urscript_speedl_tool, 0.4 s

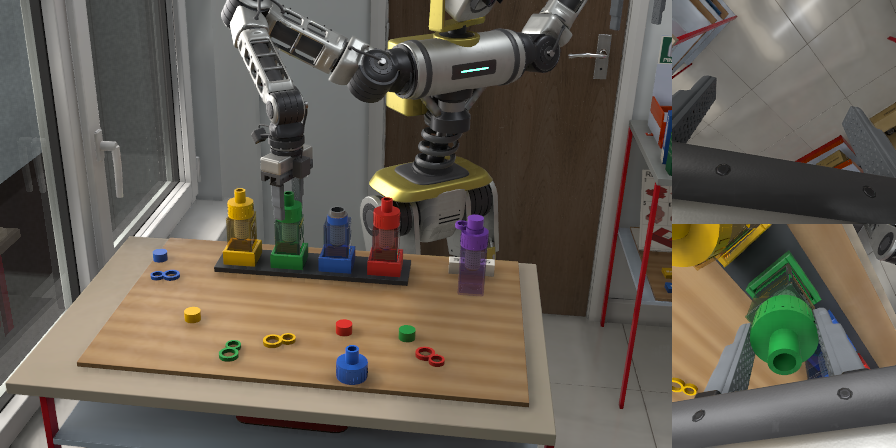R -94 706 1606, 0 100 0, 54 0 84, 50. L 640 392 1886, 0 100 0, 88 0 48, 110. Base. Camera 847, 0 42 91, 100 0 0

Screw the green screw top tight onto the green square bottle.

speedl(in_tool([0.000, 0.000, 0.000, 0.00, 0.00, 0.01]), a=5) # right
rq_move(113) # right
speedl(in_tool([0.000, 0.000, 0.000, 0.00, 0.00, 0.00]), a=5) # left
rq_move(0) # left
set_base([0.000, 0.000, 0.000])
